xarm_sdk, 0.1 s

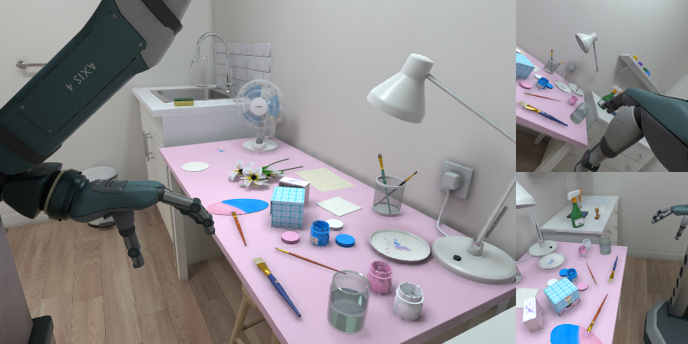R 22 -282 199, -6 -47 -88, -21 -86 47, 96, tips 15 -12 123, 21 106 124, 4 106 125. Camera -411 -247 470, 87 -34 -36, -36 -93 1
arm.set_servo_cartesian([22.1, -282.2, 199.4, 151.8, -2.8, -12.3])
arm.set_gripper_position(850)
arm.move_thumb(15.0, -12.0, 123.1)
arm.move_index(21.2, 105.6, 124.3)
arm.move_middle(4.0, 106.3, 125.3)

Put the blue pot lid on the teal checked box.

arm.set_servo_cartesian([22.1, -282.2, 175.3, 151.8, -2.8, -12.3])
